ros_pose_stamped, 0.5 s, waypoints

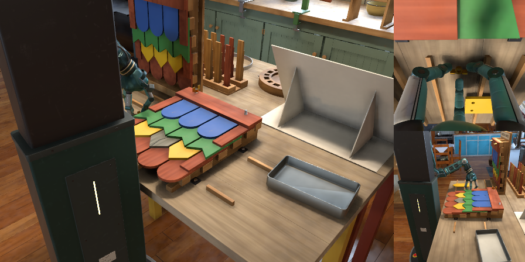R 194 -318 26, 0 1 -100, 39 92 1, 34, tips 0 -25 152, 22 13 153, -22 13 152. Base. Camera -799 214 633, 66 -54 -53, -63 -78 1
pose: {position: {x: 0.1936, y: -0.3179, z: 0.0255}, orientation: {x: 0.200, y: 0.980, z: 0.003, w: 0.000}}
gripper: {position: 0.0338}
thumb: {thumb_x: 0.0000, thumb_y: -0.0252, thumb_z: 0.1523}
index: {index_x: 0.0218, index_y: 0.0126, index_z: 0.1528}
middle: {middle_x: -0.0218, middle_y: 0.0126, middle_z: 0.1525}
base: {forward: 0.0000, left: 0.0000, turn_left: 0.000}

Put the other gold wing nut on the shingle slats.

pose: {position: {x: 0.1936, y: -0.3179, z: 0.0470}, orientation: {x: 0.200, y: 0.980, z: 0.003, w: 0.000}}
gripper: {position: 0.0339}
thumb: {thumb_x: 0.0000, thumb_y: -0.0255, thumb_z: 0.1523}
index: {index_x: 0.0220, index_y: 0.0125, index_z: 0.1528}
middle: {middle_x: -0.0217, middle_y: 0.0124, middle_z: 0.1525}
